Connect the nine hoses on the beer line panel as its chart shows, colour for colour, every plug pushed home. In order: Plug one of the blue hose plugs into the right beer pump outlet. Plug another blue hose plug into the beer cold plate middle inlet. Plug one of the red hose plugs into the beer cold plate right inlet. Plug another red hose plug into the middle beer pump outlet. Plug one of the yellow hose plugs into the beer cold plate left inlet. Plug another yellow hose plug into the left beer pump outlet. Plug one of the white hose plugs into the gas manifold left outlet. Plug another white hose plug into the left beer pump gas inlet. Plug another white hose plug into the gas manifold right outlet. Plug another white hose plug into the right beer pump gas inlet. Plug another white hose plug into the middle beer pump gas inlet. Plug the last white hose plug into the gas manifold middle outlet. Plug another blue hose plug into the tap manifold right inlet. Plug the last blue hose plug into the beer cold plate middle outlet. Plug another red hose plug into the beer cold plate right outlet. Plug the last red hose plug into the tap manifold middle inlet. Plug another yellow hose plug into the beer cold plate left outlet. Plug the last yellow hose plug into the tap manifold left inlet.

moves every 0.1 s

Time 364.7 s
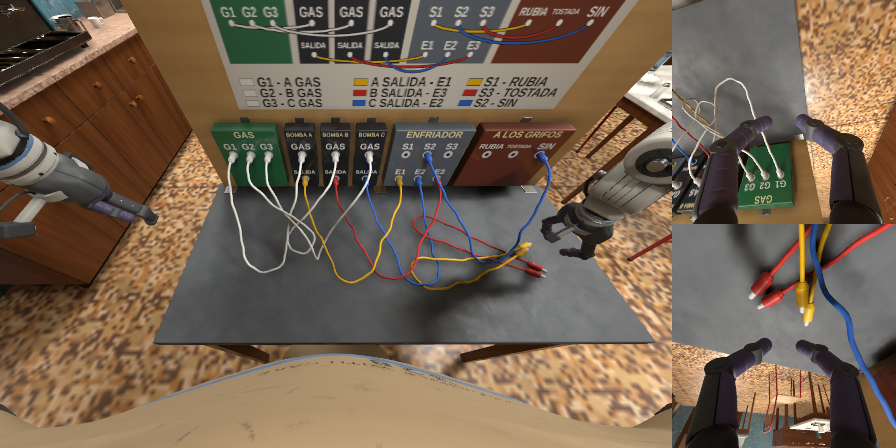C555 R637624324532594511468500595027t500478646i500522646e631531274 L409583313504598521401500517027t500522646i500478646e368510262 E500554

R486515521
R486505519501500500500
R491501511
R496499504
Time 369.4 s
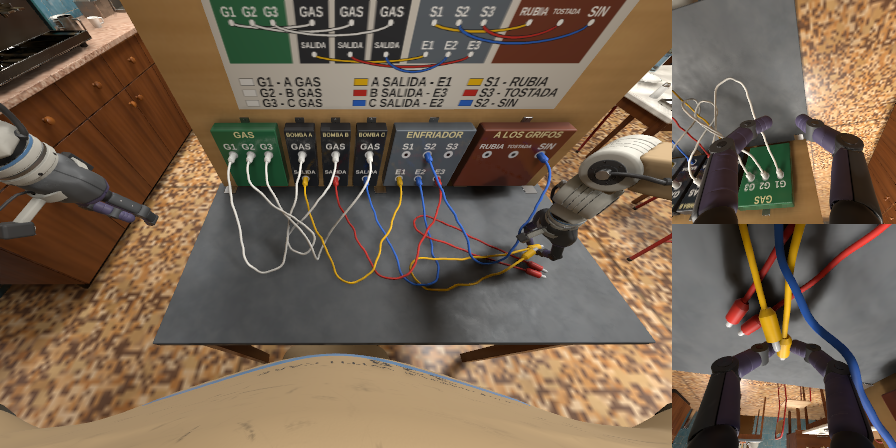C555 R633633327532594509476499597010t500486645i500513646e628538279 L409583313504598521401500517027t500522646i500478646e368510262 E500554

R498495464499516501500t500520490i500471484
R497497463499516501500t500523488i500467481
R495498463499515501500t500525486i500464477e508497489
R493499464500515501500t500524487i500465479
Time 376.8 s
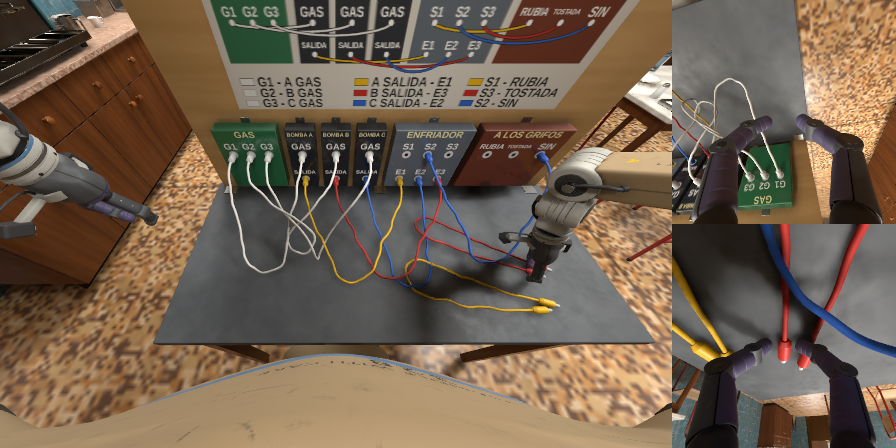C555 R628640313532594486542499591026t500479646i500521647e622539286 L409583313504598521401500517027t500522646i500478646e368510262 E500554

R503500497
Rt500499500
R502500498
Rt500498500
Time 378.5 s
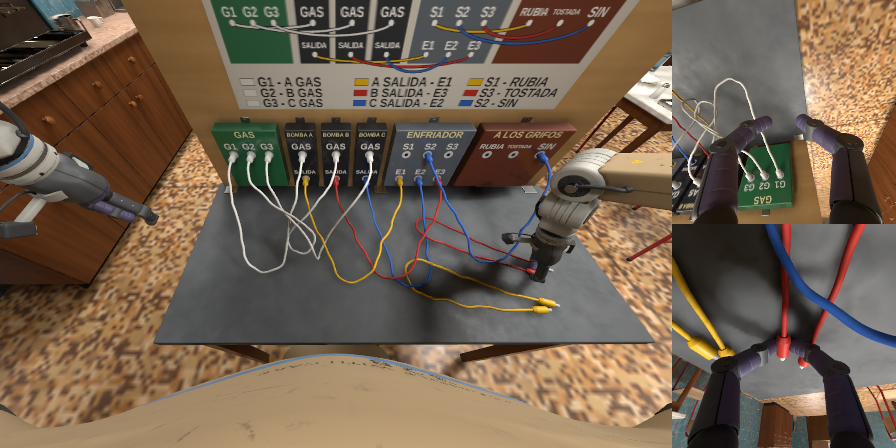C555 R629640313531594485542500591010t500486645i500512646e622539286 L409583313504598521401500517027t500522646i500478646e368510262 E500554

hold
R500493499
R499484498501499501500
R493476491502498504500t500526486i500464477
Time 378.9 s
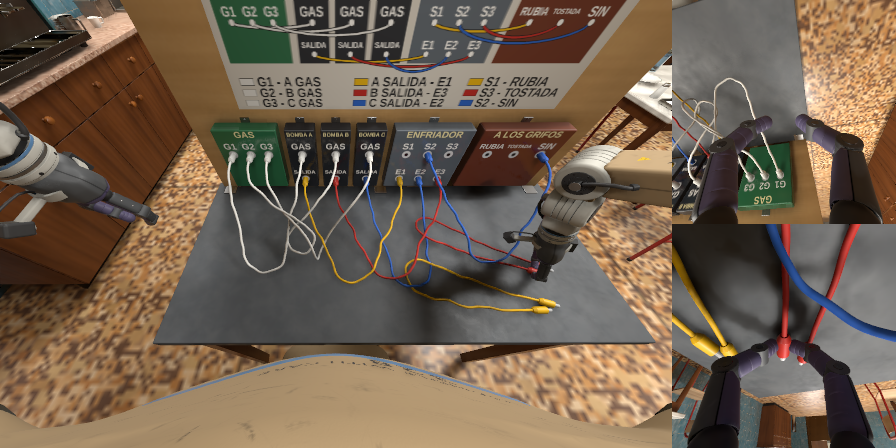C555 R629637313531594486542500591009t500486645i500512646e623538284 L409583313504598521401500517027t500522646i500478646e368510262 E500554

R484473483503496507500t500520490i500471484
R475479475504493511500t500518492i500473486e522487469
R468486471505491514500t500521490i500469483
R463487475504487514500t500524487i500466479
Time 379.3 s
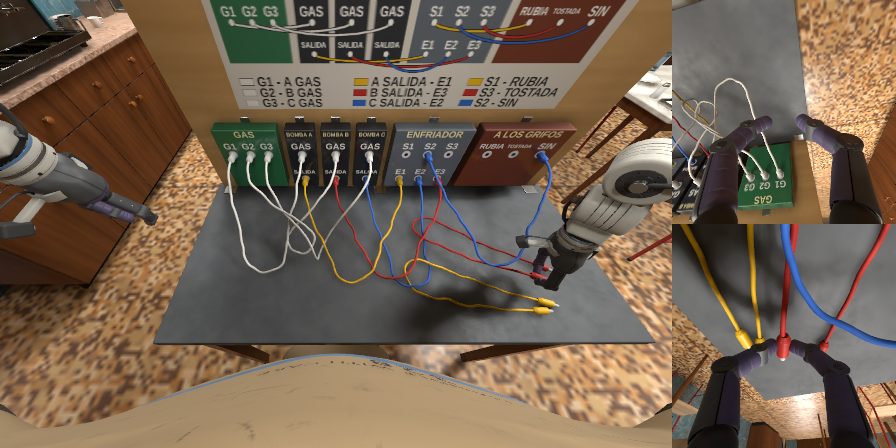C555 R621629305521598493535499594010t500486645i500512646e633533271 L409583313504598521401500517027t500522646i500478646e368510262 E500554

R460482482503483513500t500527485i500463476
R459477491501480511500t500528484i500461474
R459473499500477509500
R463470507500474505500
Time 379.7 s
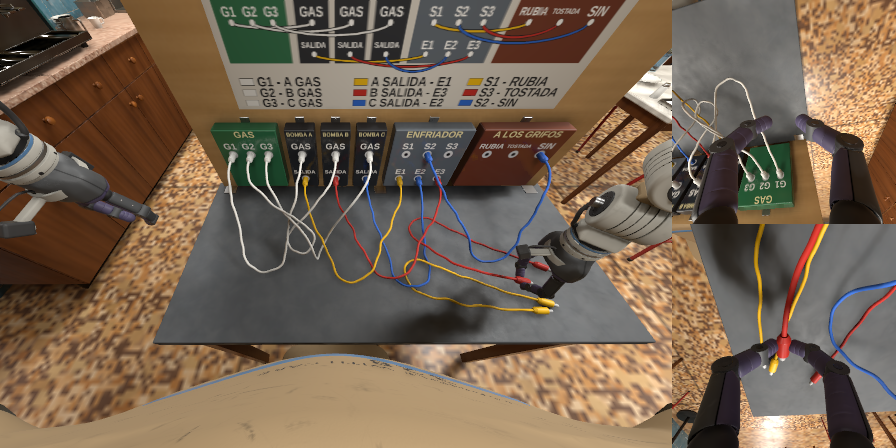C555 R602620300503600501505499600009t500486645i500512646e635531267 L409583313504598521401500517027t500522646i500478646e368510262 E500554

R467468515500472500500e480472527
R472467521501471494500e470461534
R477465526502470490500t500526486i500464477e462456534
R481466529504471488500t500520490i500471484e461460528
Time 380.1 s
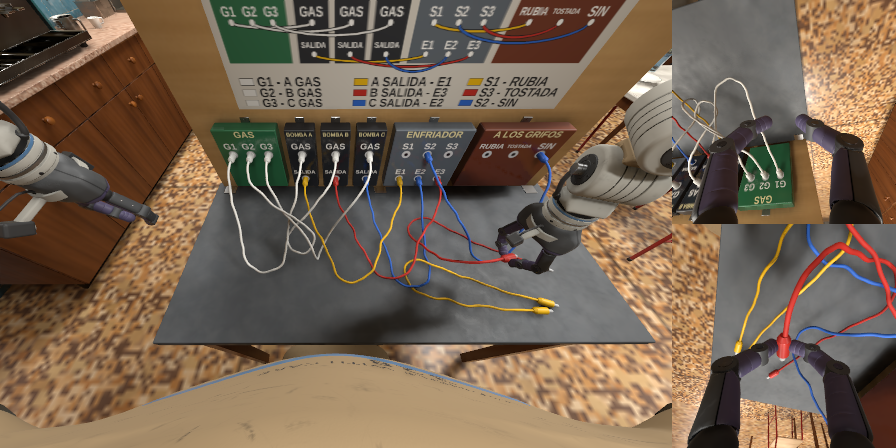C555 R590606309510599505463499593009t500486645i500512646e624516279 L409583313504598521401500517027t500522646i500478646e368510262 E500554

R483467530507471488500t500514494i500479490e461462519
R485471532508471490500t500513495i500481492e469471511
R487476536507470492500e476482508
R490485541506472495500
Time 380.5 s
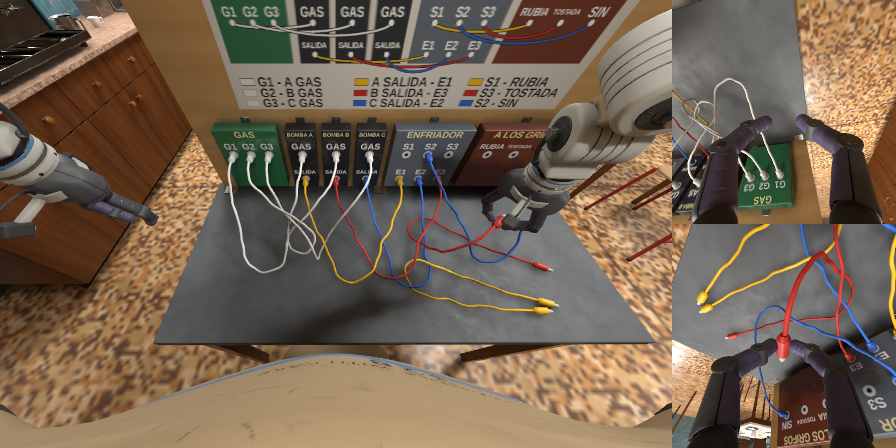C555 R585596321519596519432499573011t500485645i500513646e611504284 L409584313504598521401500517027t500522646i500478646e368510262 E500554

R493492545504473497500i500481491
R496498545502476499500t500517493i500477488
R497501546501477500500t500519491i500473485
R497503547501477501500t500522489i500469482
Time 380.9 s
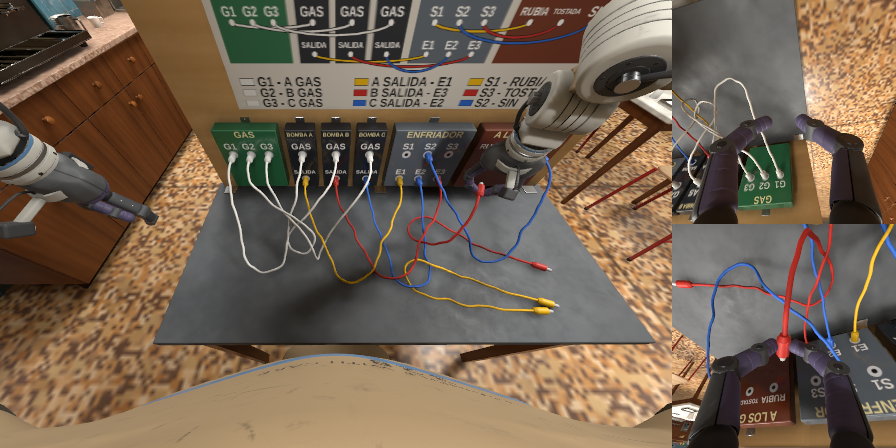C555 R581593341514595529409500542010t500486646i500513646e608506288 L409583313504598521401500517027t500522646i500478646e368510262 E500554

R498504547501478501500t500525487i500465479e493520516
R499507546501480501500t500527484i500462475
R499510545501482500500t500528484i500461474
R500511538501486500500
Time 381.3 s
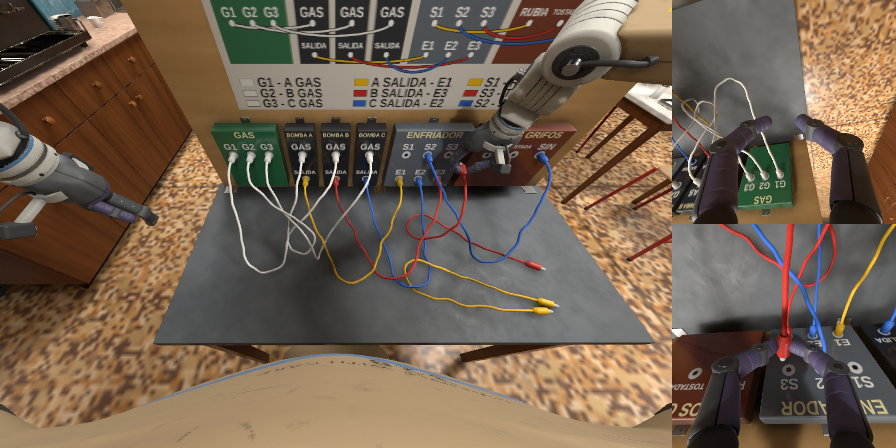C555 R579596362503595531401499512009t500486645i500512646e602513295 L409584313504598521401500517027t500522646i500478646e368510262 E500554

R500510527501491500500e484519514
R501508516501496501500e490517510
R502506508501498501500t500525486i500463476
R501503504t500523488i500467480
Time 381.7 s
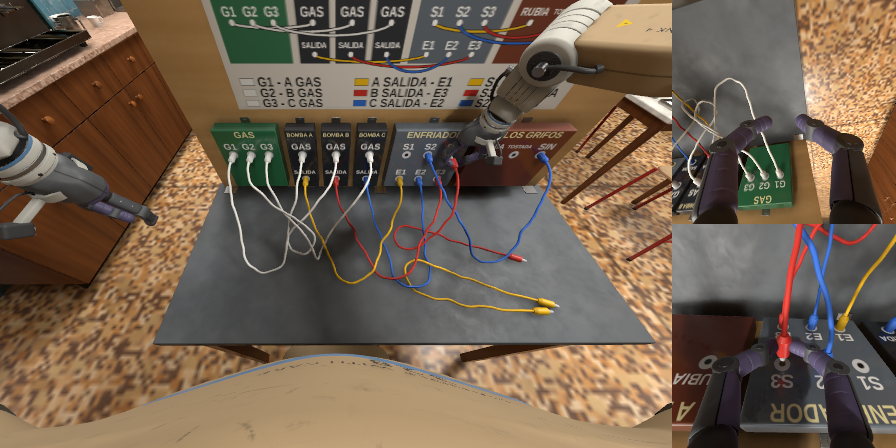C555 R579600373499595532400499499009t500486645i500512646e597519299 L409583313504598521401500517027t500522646i500478646e368510261 E500554

Rt500517492i500474487
Rt500512495i500481491
R501499499
hold
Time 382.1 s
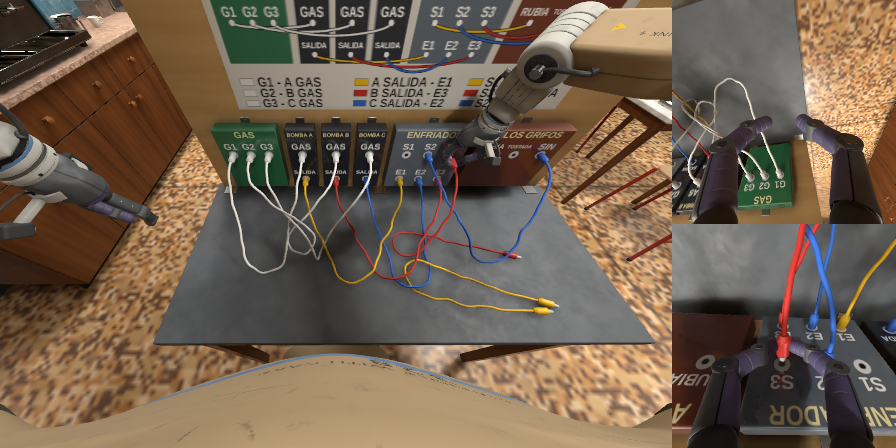C555 R579600374499595532400499499010t500486646i500513646e596519300 L409584313504598521401500517027t500522646i500478646e368510262 E500554

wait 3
R501499498
R502499497
hold
hold
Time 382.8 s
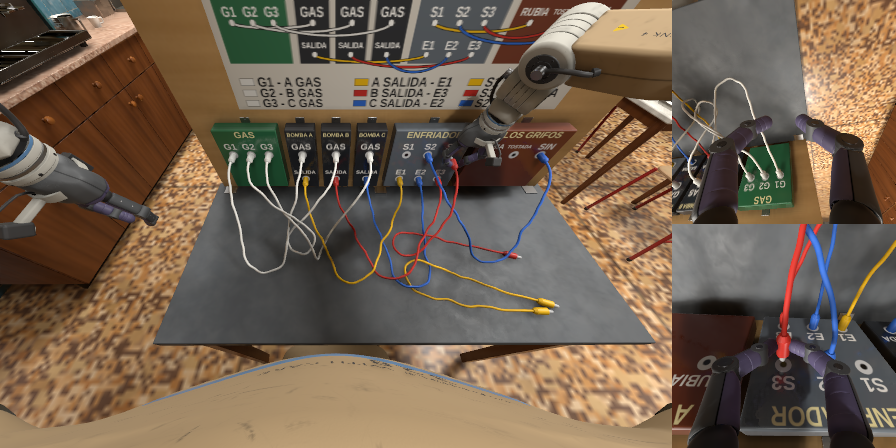C555 R580600373499595532400499499010t500485646i500513646e597519300 L409584313504598521401500517027t500522646i500478646e368510262 E500554

hold
R500498503498500499500
R500496506497499498500
R499498506498499499500
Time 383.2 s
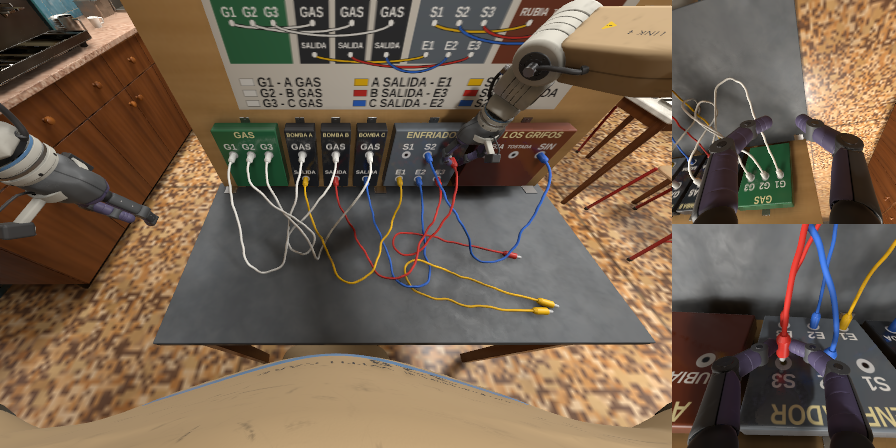C555 R579600375500595530400500498010t500485646i500513646e593520301 L409584313504598521401500517027t500522646i500478646e368510262 E500554

R500500505
R501501503
R501499501e493508504
R501499500
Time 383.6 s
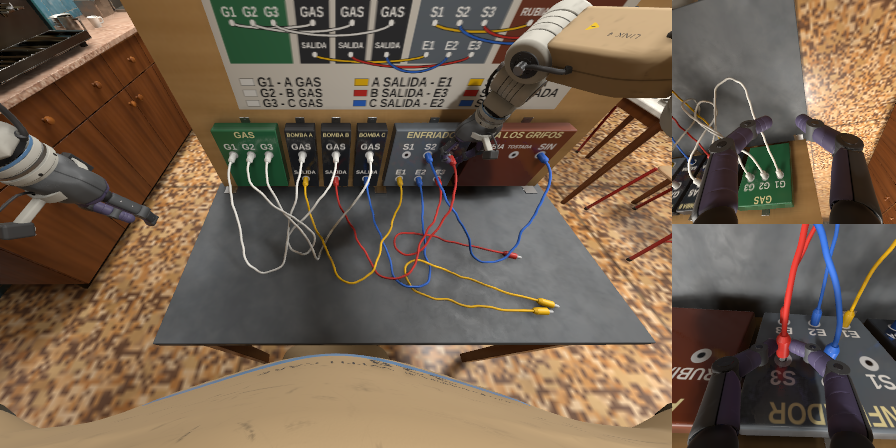C555 R579600377500596529400500498010t500485646i500513646e590522303 L409583313504598521401500517027t500522646i500478646e368510262 E500554

R501499500
hold
Rt500515494i500479490
Rt500518492i500475487
Rt500521490i500471484
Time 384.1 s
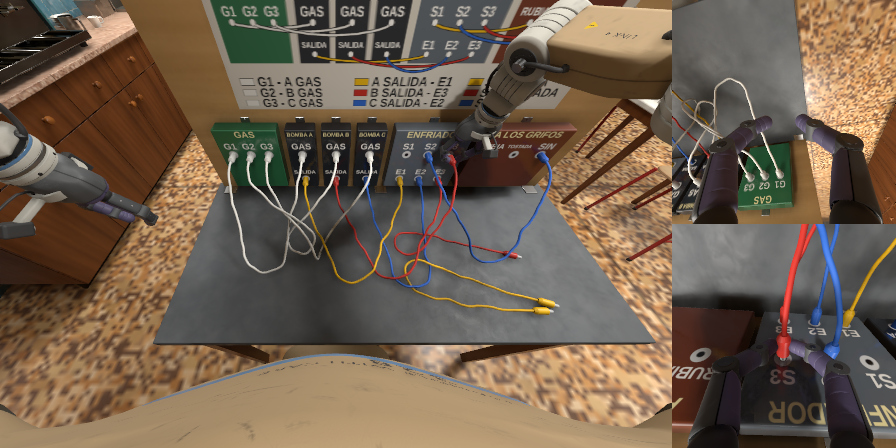C555 R579600377500596529400500498010t500486646i500513646e589522303 L409583313504598521401500517027t500522646i500478646e368510262 E500554

R501499499t500525487i500465479
R501499501t500527484i500462475
R501499503t500528483i500460473
R500498504t500527484
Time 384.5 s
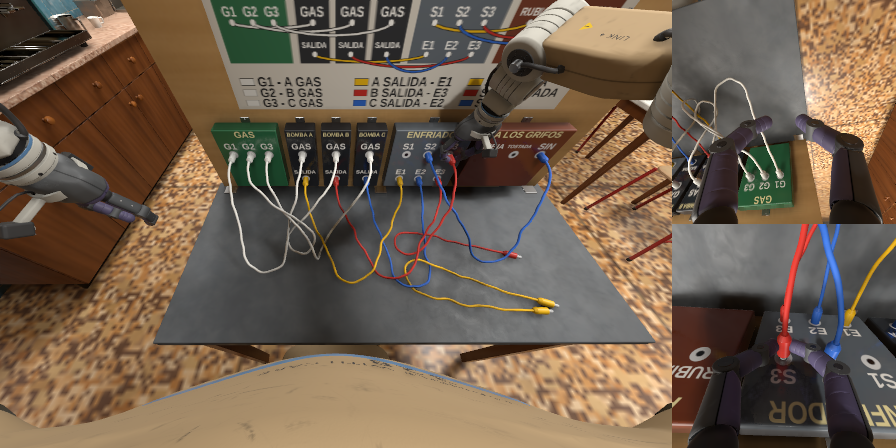C555 R579600378500596529400500498009t500487645i500513646e588523304 L409583313504598521401500517027t500522646i500478646e368510262 E500554

R500498505
R501499506
R501499506
R500499507
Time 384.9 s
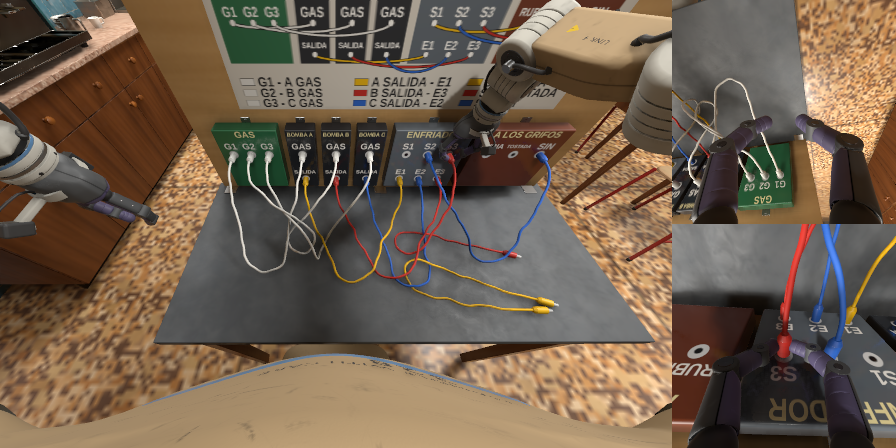C555 R579600380500596529400500498009t500487645i500513646e584524306 L409583314504598521401500517027t500522646i500478646e368510263 E500554

R500499509
R501499510
R501499508
R501499506
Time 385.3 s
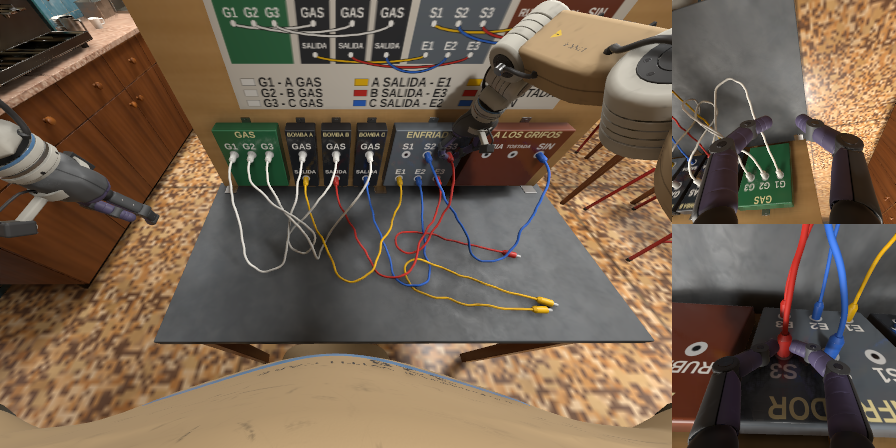C555 R579600382500596528400500498009t500487645i500513646e580527307 L409583314504598521401500517027t500522646i500478646e369510264 E500554

R501499504
hold
hold
hold
R501499501501500500500t500521490i500468482
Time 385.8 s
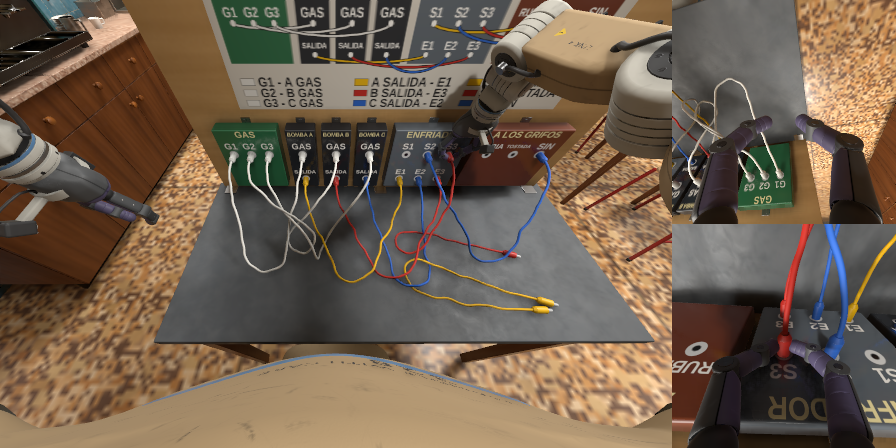C555 R579600382500596528400500498009t500487645i500513646e581526307 L409583314504598521401500517027t500522646i500478646e369510263 E500554

R501499498t500507497i500488495
R500499498t500499500i500501500
R500497497t500497500i500503500
R501491492t500496500i500504500
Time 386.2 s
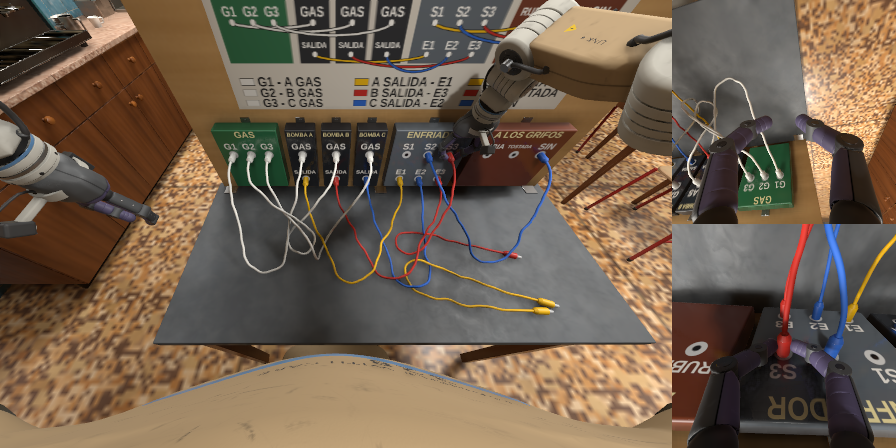C555 R579600380500596529400501498014t500485645i500515646e584524305 L409583313504598521401500517027t500522646i500478646e368510262 E500554

R501484487t500493500i500507500
R501480483
R500481483t500497501i500504501
R500486487t500499501i500501500
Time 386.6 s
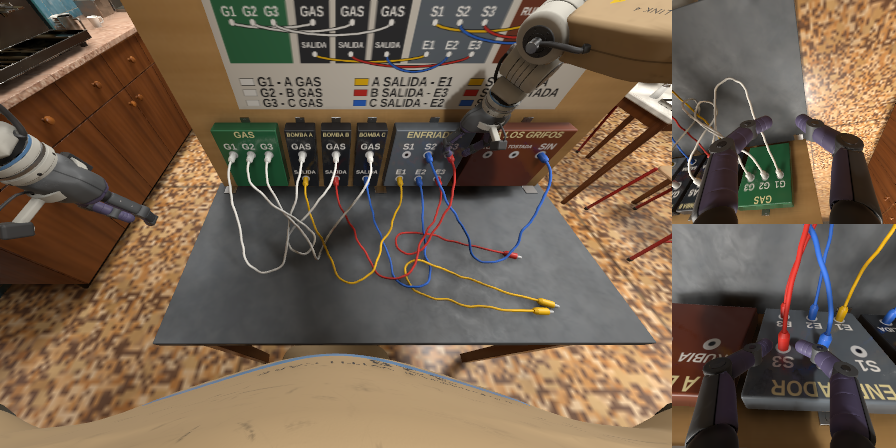C555 R579593375500596530400501498026t500478645i500521646e592518301 L409583313504598521401500517027t500522646i500478646e368510262 E500554

hold
R501498497
hold
hold
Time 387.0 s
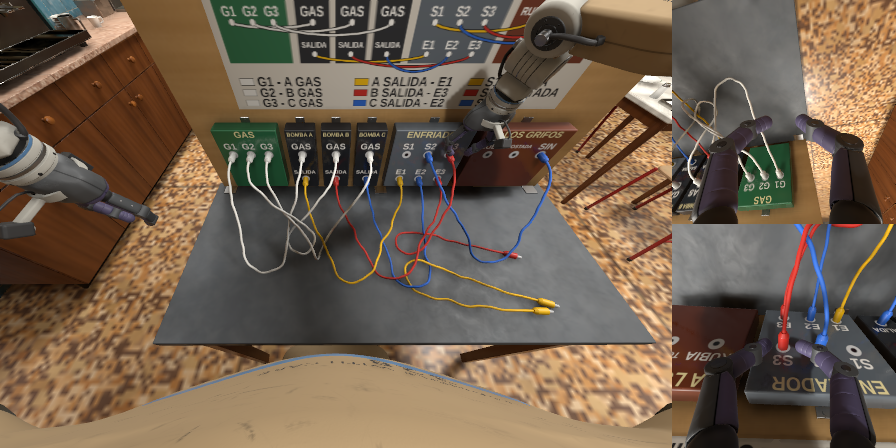C555 R579592374500596529400500498027t500478646i500521646e592517300 L409583313504598521401500517027t500522646i500478646e368510262 E500554

hold
R505500493501506500500
R511502487502513500500
R517505480502521500500
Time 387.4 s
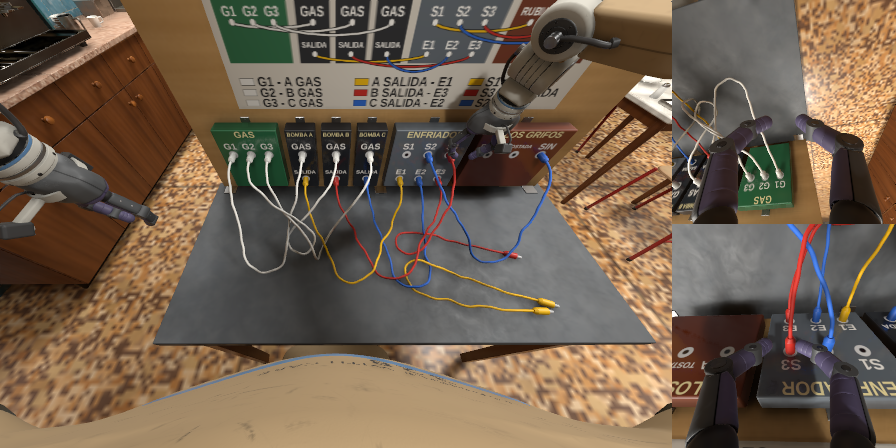C555 R582593371504595531401500511027t500478646i500521646e596517299 L409583313504598521401500517027t500522646i500478646e368510262 E500554

R522507474502527500500
R525508471503531499500e519502491
R527511470503533499500e515500492
R527514469502533499500e512503494
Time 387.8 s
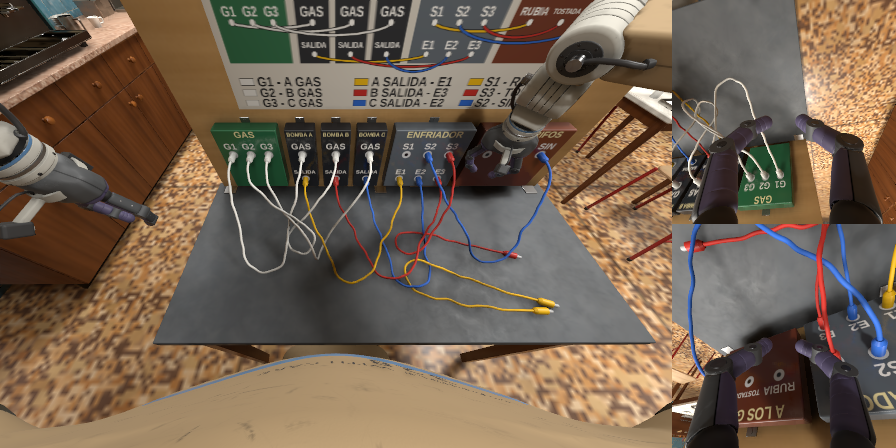C555 R593597359519594530416500554027t500478646i500521646e605517295 L409583313504598521401500517027t500522646i500478646e368510262 E500554

R529517467502533498500e508503496
R529519468502533498500e506506498
R530519468501533498500e504505499
R530519468501533498500e502504500
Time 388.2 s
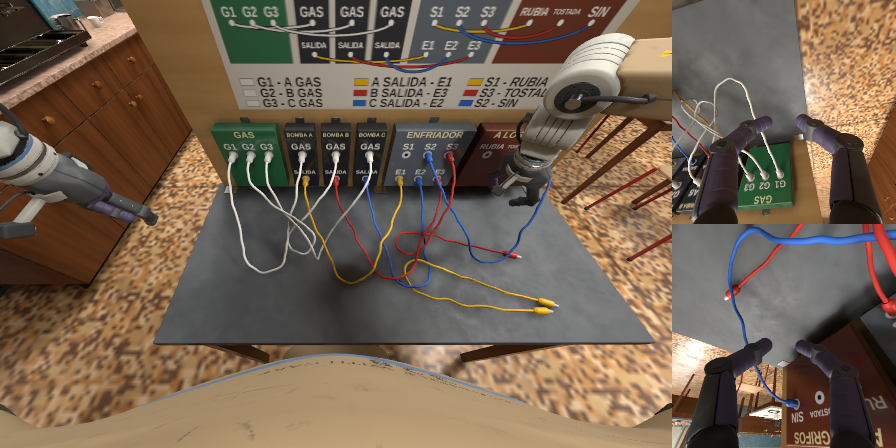C555 R606606346533592519450500587027t500478646i500521646e610519293 L409583313504598521401500517027t500522646i500478646e368510262 E500554

R531519467501533497500e502508501
R530519467501533497500e502511502
R530520468500534497500e501510502
R531522468500534497500e501513503
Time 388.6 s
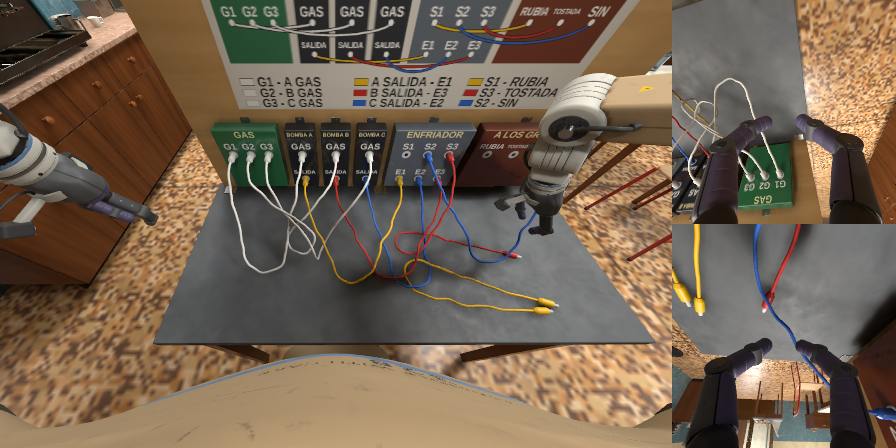C555 R619615332542591501497500600027t500478646i500521646e611522292 L409583313504598521401500517027t500522646i500478646e368510262 E500554

R529524471500531497500
R523526478500524497500
R515526487500516498500
R508520493500509499500
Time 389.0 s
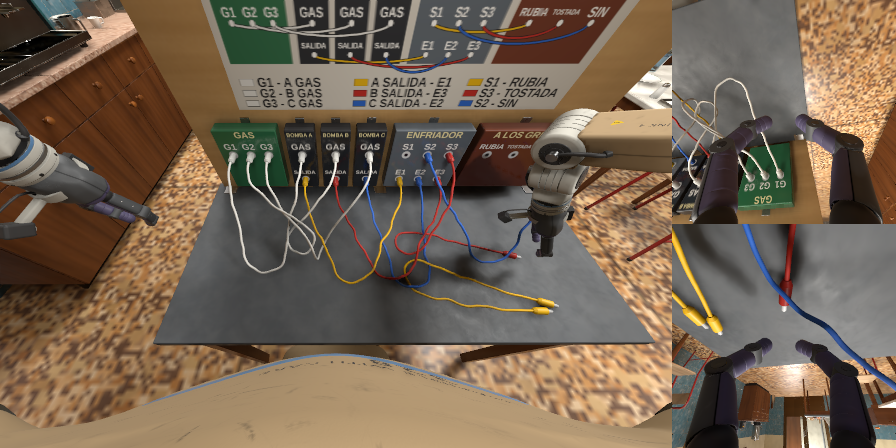C555 R628626324544589487529500596027t500478646i500521646e612531294 L409584313504598521401500517027t500522646i500478646e368510262 E500554

R503511497500504500500
R501504498
R500501499
hold
hold
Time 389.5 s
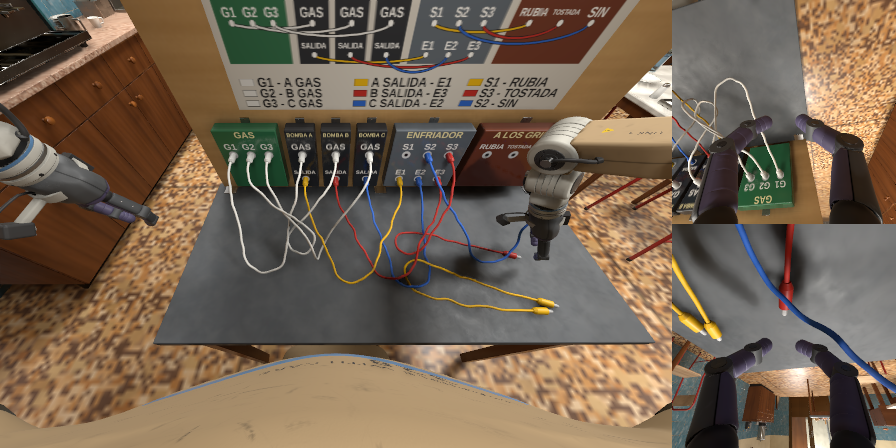C555 R628628324543589486531500595027t500478646i500521646e612534294 L409584313504598521401500517027t500522646i500478646e368510262 E500554

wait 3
R499498499
hold
hold
R500499499
hold
R500500499
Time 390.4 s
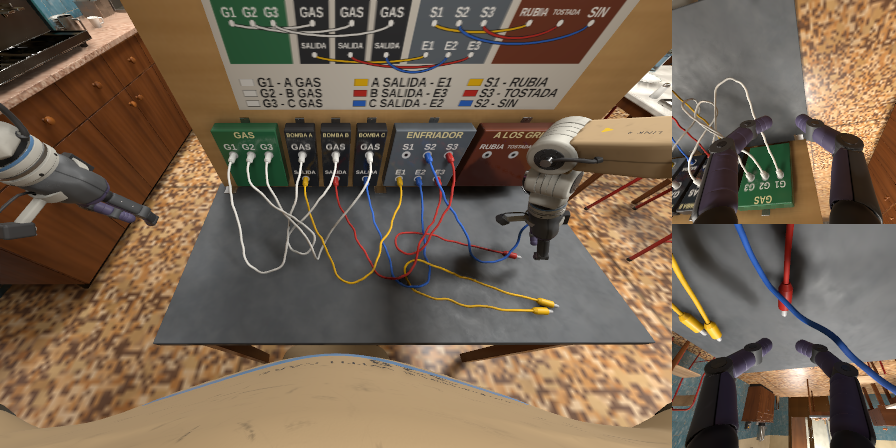C555 R628628324543589486531500595027t500478646i500521646e612534294 L409584313504598521401500517027t500522646i500478646e368510262 E500554

R502503498
R504508497
R503515497
R499520498
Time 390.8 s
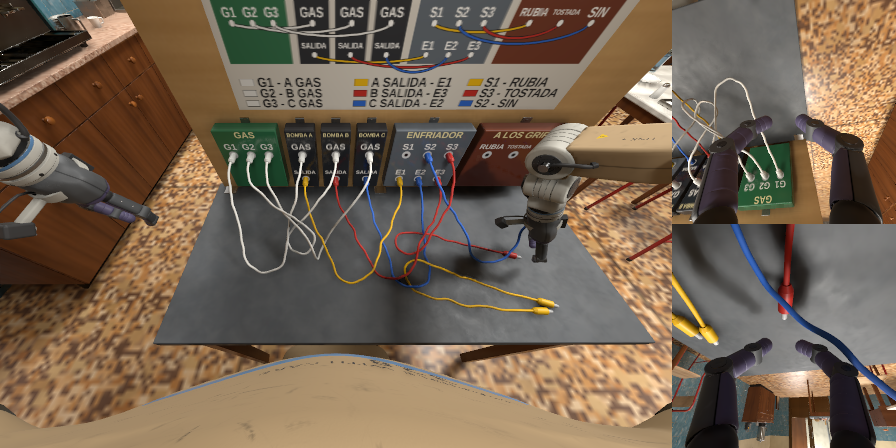C555 R629632323543589486531500595027t500478646i500521646e612536294 L409584313504598521401500517027t500522646i500478646e368510262 E500554

R490517501
R483511504
R481507505
R484505504
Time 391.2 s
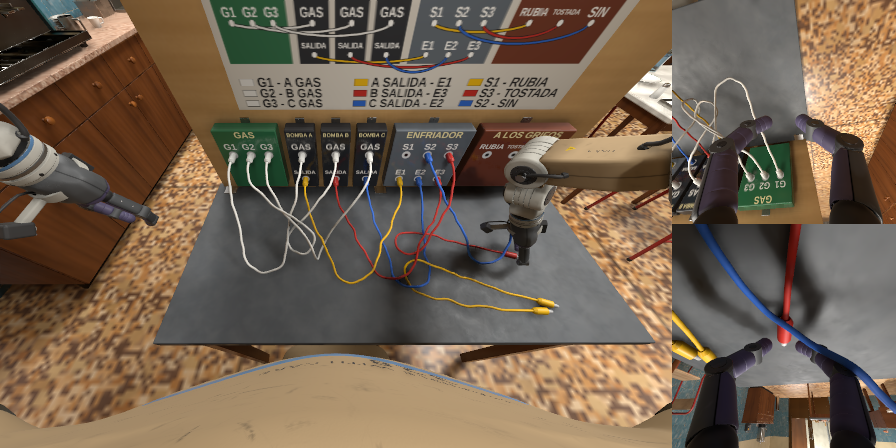C555 R624639325543589486531500595027t500478646i500521646e607541298 L409584313504598521401500517027t500522646i500478646e368510262 E500554

R489504502
R493503501
hold
R498501500
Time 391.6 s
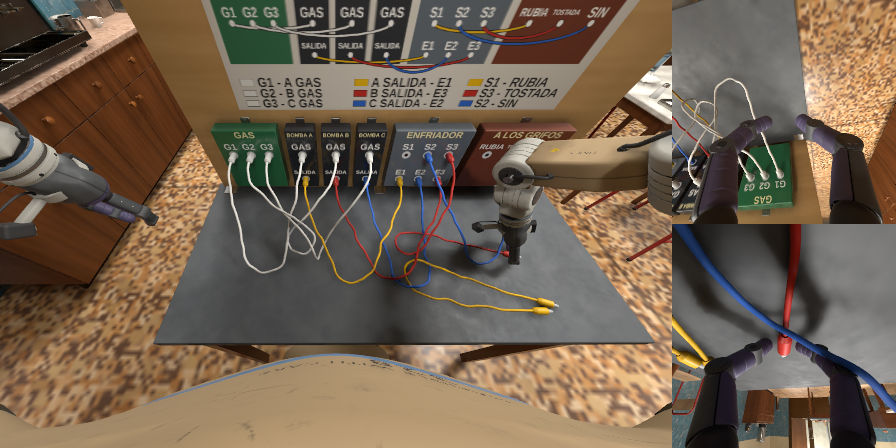C555 R620640326543589486531500595026t500478646i500521646e604542299 L409584313504598521401500517027t500522646i500478646e368510262 E500554

hold
Ri500500501
R500501499
Rt500499500i500501501
Rt500504500i500496500
R499501499i500495500
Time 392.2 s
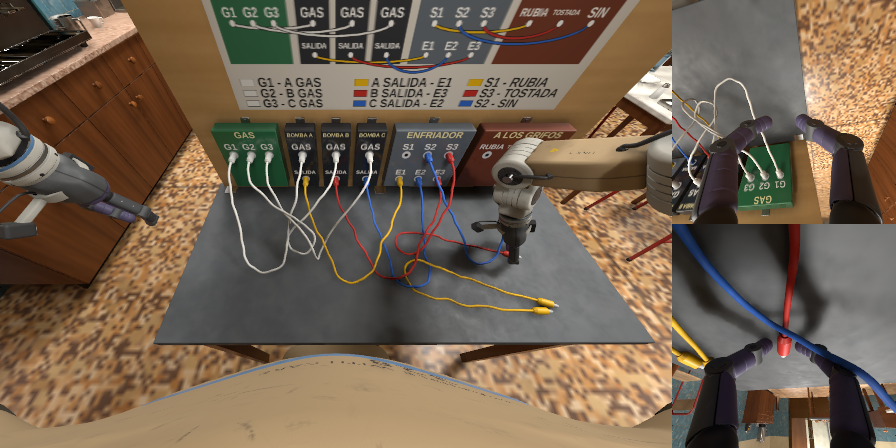C555 R620640326543589486531500595026t500478646i500521647e604542299 L409584313504598521401500517027t500522646i500478646e368510262 E500554

Rt500505500
Rt500505500i500495500
R500502499t500505500i500495500
Rt500505500i500495500
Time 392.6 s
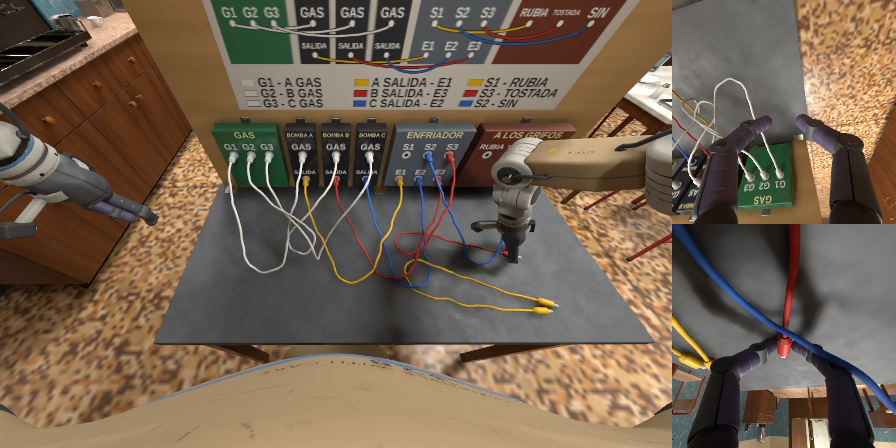C555 R620640326543589486531500595015t500484646i500516647e604542299 L409584313504598521401500517027t500522646i500478646e368510262 E500554

Rt500505500i500495500
Rt500501499i500498499
Rt500513495i500481492
Rt500524488i500466481
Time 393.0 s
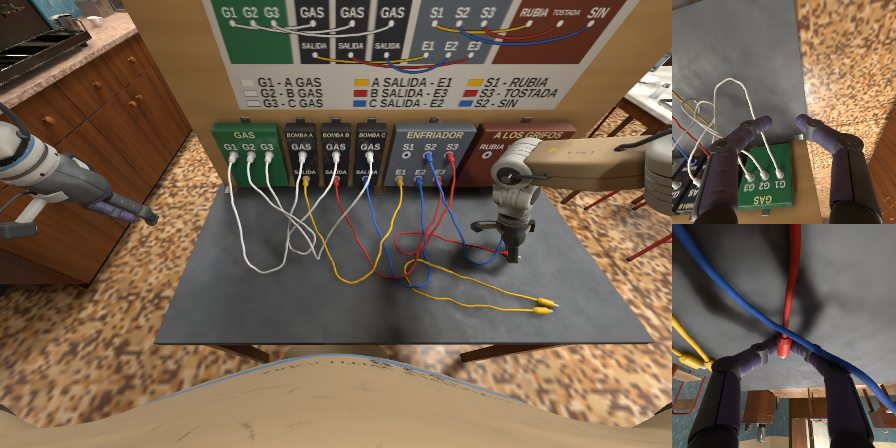C555 R620640326543589486531500595012t500485646i500514646e604543299 L409584313504598521401500517027t500522646i500478646e368510262 E500554

Rt500531482i500458472
Rt500530483
hold
R502501499
